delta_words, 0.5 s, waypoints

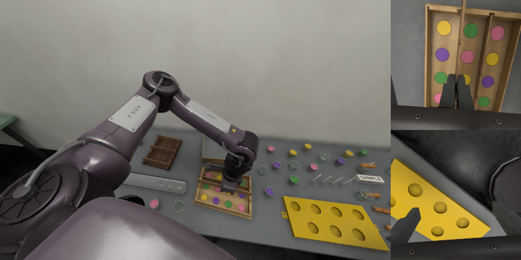R 561 553 17, 0 100 0, -80 0 -59, 110. L 121 607 241, -6 100 1, 25 0 97, 2. Base. Head 32 46. Camera 1567, 0 72 69, 100 0 0

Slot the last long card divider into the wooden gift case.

R left 1 up 1 away 1 L right 8 down 25 near 5 tipaway 0 close 2 B500500500
